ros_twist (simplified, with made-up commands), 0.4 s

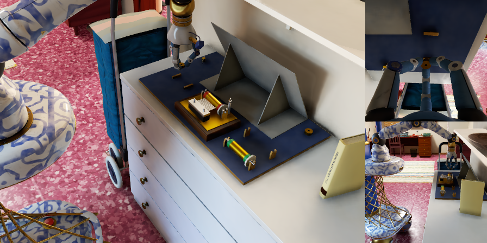R 577 299 69, 1 1 -100, -99 13 -1, 17, tips 0 -17 146, 14 8 146, -14 8 146. Base. Camera 292 -791 801, 20 73 -66, 97 -24 3

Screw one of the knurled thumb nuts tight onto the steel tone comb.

twist: {linear: {x: -0.091, y: -0.197, z: 0.094}, angular: {x: -0.01, y: -0.01, z: 0.27}}
gripper: {position: 0.002}
thumb: {thumb_x: 0.000, thumb_y: 0.000, thumb_z: 0.000}
index: {index_x: 0.000, index_y: 0.000, index_z: 0.000}
middle: {middle_x: 0.000, middle_y: 0.000, middle_z: 0.000}
cmd_vel: {linear: {x: 0.000, y: 0.000}, angular: {z: 0.000}}
